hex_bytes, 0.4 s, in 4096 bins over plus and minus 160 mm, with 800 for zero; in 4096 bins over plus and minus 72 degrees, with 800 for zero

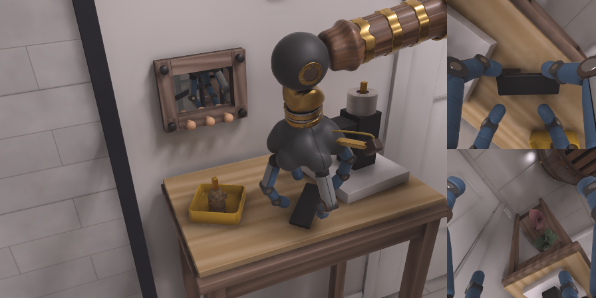R 611 317 769, 0 100 0, -88 0 -48, 195, tips 0 -110 179, 109 0 179, 0 109 179, -109 0 179. L 136 419 607, 13 96 24, 26 20 -94, 83, tips 0 51 179, 51 0 179, 0 -51 179, -51 0 179. Base. Camera 485, -3 46 89, 100 7 0

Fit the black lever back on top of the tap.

80080080080080080000080080080080080080080080080080080080080B80183080080A7EF9C88007BC8007C780080080084A80084A800801800800800
